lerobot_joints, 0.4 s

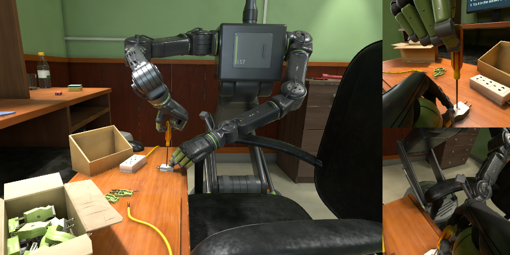R joints 77 52 -94 70 120 -100 -96, 391 -341 137, -31 -18 -93, -49 87 0, 6, tips 17 30 107, 18 56 108, 7 45 63, -11 43 56, -22 42 51. L joints 47 -16 -96 48 -14 -6 111, 404 -331 28, -14 -67 -73, -80 51 -31, 0, tips 18 -37 120, 19 -49 124, 6 -45 63, -10 -43 56, -22 -42 51. Torso joints 269. Camera 1155 -299 342, -97 4 -24, 4 100 1
{"right_j1.pos": 76.7, "right_j2.pos": 52.5, "right_j3.pos": -94.3, "right_j4.pos": 70.4, "right_j5.pos": 119.9, "right_j6.pos": -99.5, "right_j7.pos": -95.6, "right_grip.pos": 6, "right_thumb_x.pos": 16.8, "right_thumb_y.pos": 29.9, "right_thumb_z.pos": 106.9, "right_index_x.pos": 18.5, "right_index_y.pos": 56.4, "right_index_z.pos": 108.1, "right_middle_x.pos": 6.7, "right_middle_y.pos": 45.4, "right_middle_z.pos": 63.1, "right_ring_x.pos": -10.6, "right_ring_y.pos": 43.4, "right_ring_z.pos": 55.9, "right_little_x.pos": -22.2, "right_little_y.pos": 42.2, "right_little_z.pos": 51.2, "left_j1.pos": 47.4, "left_j2.pos": -15.7, "left_j3.pos": -95.7, "left_j4.pos": 47.7, "left_j5.pos": -13.9, "left_j6.pos": -6.2, "left_j7.pos": 111.5, "left_grip.pos": 0, "left_thumb_x.pos": 17.8, "left_thumb_y.pos": -37.3, "left_thumb_z.pos": 120.2, "left_index_x.pos": 18.6, "left_index_y.pos": -48.8, "left_index_z.pos": 123.8, "left_middle_x.pos": 6.4, "left_middle_y.pos": -44.7, "left_middle_z.pos": 62.7, "left_ring_x.pos": -10.1, "left_ring_y.pos": -42.6, "left_ring_z.pos": 55.8, "left_little_x.pos": -21.9, "left_little_y.pos": -41.6, "left_little_z.pos": 50.8, "t1.pos": 269.2}

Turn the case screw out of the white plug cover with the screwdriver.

{"right_j1.pos": 79.5, "right_j2.pos": 47.4, "right_j3.pos": -98.6, "right_j4.pos": 75.6, "right_j5.pos": 109.1, "right_j6.pos": -108.2, "right_j7.pos": -114.2, "right_grip.pos": 0, "right_thumb_x.pos": 15.7, "right_thumb_y.pos": 32.5, "right_thumb_z.pos": 104.9, "right_index_x.pos": 19.7, "right_index_y.pos": 49.3, "right_index_z.pos": 104.4, "right_middle_x.pos": 6.7, "right_middle_y.pos": 45.2, "right_middle_z.pos": 63.8, "right_ring_x.pos": -10.8, "right_ring_y.pos": 43.6, "right_ring_z.pos": 55.4, "right_little_x.pos": -21.8, "right_little_y.pos": 42.2, "right_little_z.pos": 51.3, "left_j1.pos": 47.5, "left_j2.pos": -15.7, "left_j3.pos": -95.8, "left_j4.pos": 47.8, "left_j5.pos": -13.8, "left_j6.pos": -6.4, "left_j7.pos": 111.5, "left_grip.pos": 0, "left_thumb_x.pos": 15.8, "left_thumb_y.pos": -36.1, "left_thumb_z.pos": 120.6, "left_index_x.pos": 19.1, "left_index_y.pos": -45.1, "left_index_z.pos": 122.9, "left_middle_x.pos": 6.3, "left_middle_y.pos": -44.1, "left_middle_z.pos": 63.5, "left_ring_x.pos": -10.6, "left_ring_y.pos": -42.4, "left_ring_z.pos": 56.0, "left_little_x.pos": -21.4, "left_little_y.pos": -41.5, "left_little_z.pos": 50.8, "t1.pos": 268.0}
